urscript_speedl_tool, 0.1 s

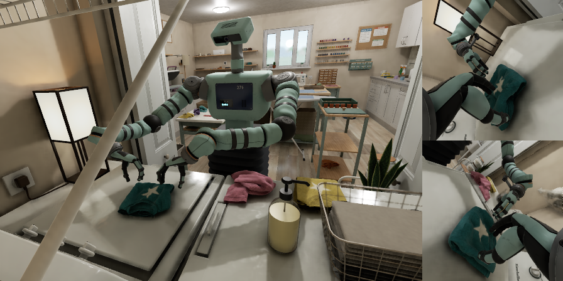R -309 383 665, 14 95 -29, 94 -22 -26, 44, tips 12 11 104, 18 68 105, 4 68 105. L -164 388 628, -24 95 -18, 95 19 -24, 54, tips 13 -6 105, 18 -72 105, 4 -72 105. Base. Camera 470, -2 35 94, 100 6 0

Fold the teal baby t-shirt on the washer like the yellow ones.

speedl(in_tool([0.000, 0.000, 0.000, 0.00, 0.00, 0.00]), a=5) # right
rq_move(116) # right
set_thumb([0.000, 0.000, 0.000]) # right
set_index([0.000, 0.000, 0.000]) # right
set_middle([0.000, 0.000, 0.000]) # right
speedl(in_tool([0.003, 0.002, -0.012, 0.00, 0.00, 0.00]), a=5) # left
rq_move(85) # left
set_thumb([0.000, 0.000, 0.000]) # left
set_index([0.000, 0.000, 0.000]) # left
set_middle([0.000, 0.000, 0.000]) # left
set_base([0.000, 0.000, 0.00])
